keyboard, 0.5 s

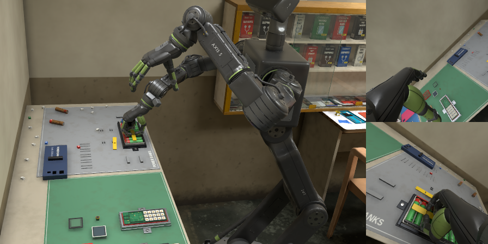R -145 816 1563, 5 99 -9, -98 3 -20, 3, tips 18 33 106, 18 58 108, 7 44 64, -10 42 56, -22 42 51. L -48 428 1135, 0 100 0, 100 0 7, 96, tips 15 12 123, 21 -106 124, 4 -106 125, -13 -107 122, -28 -104 102. Base. Camera 840, 3 43 90, 100 -7 0

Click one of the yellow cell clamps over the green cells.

R> f3 z4 thumb -1 -6 3 index -1 8 2
